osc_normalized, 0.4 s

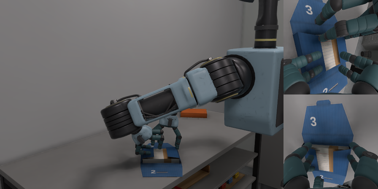R 461 -25 44, 9 14 -99, -72 -67 -17, 92, tips 19 -54 131, 19 54 131, -19 53 131, -19 -54 131. L 444 53 44, -23 -61 -76, -72 -42 56, 36, tips 19 26 110, 19 -26 111, -19 -26 111, -19 26 111. Base. Camera -268 865 496, 68 -70 -20, -72 -70 -1

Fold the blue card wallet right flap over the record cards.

[0.009, 0.003, 0.011, 0.000, 0.000, 0.000, -0.65, 0.000, 0.000, 0.000, 0.000, 0.000, 0.000, 0.000, 0.006, -0.001, 0.000, 0.000, 0.000, -0.003, 0.001, -0.045, 0.000, 0.000, 0.000, 0.34, 0.000, 0.000, 0.000, 0.000, 0.000, 0.000, 0.000, 0.000, 0.000, 0.000, 0.000, 0.000, 0.000, 0.000, 0.000]
